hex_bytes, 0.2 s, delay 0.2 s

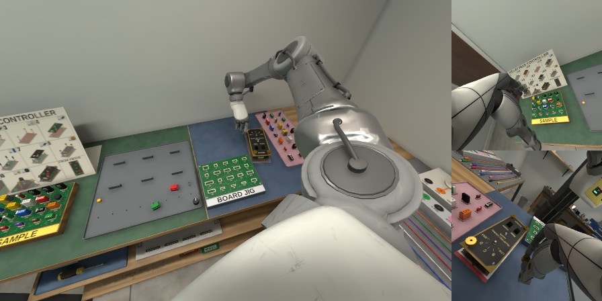R 79 554 621, -1 100 -1, 24 0 -97, 6, tips 17 36 122, 18 66 123, 7 49 67, -11 47 60. L -599 225 108, 0 100 0, 63 0 -77, 104, tips 9 10 133, 25 -112 135, 6 -113 135, -11 -113 131. Base. Head -39 48. Camera 642, 0 75 66, 100 0 0

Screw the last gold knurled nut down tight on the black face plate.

8C47BB87F7FE7FE775FFF800800800800800800800800800800800800800800800800800800000800800800800800800800800800800800800800800800800800
